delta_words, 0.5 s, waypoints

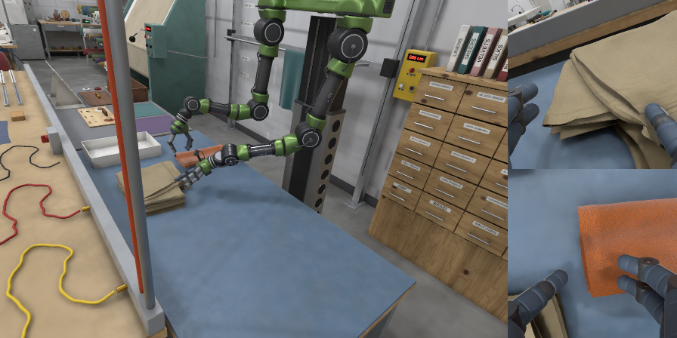R -319 655 1381, 3 100 2, 81 -3 59, 50, tips 0 -34 145, 12 33 146, -12 33 146. L -252 663 1083, -74 34 -59, -46 38 80, 108, tips 0 63 146, 12 -62 147, -12 -62 147. Base. Camera 737, 4 47 88, 100 -8 0

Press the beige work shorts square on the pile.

R near 1 open 1t500499500i500500500m500500500 L right 3 up 24 near 1 tipnear 1 tipright 1 open 2t500502499i500500500m500500500 B500500500
